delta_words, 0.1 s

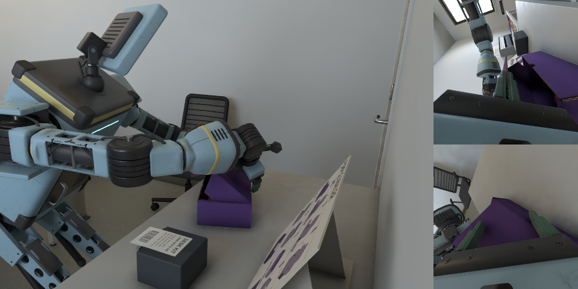R 105 407 1031, 6 73 69, 50 57 -65, 96. L -36 370 1069, -9 1 -100, 47 88 -4, 2. Base. Camera 510, 1 29 96, 100 -4 0

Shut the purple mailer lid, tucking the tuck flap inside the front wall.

R left 1 away 1 tipaway 0 close 1 L right 7 down 12 near 1 tipright 2 open 12
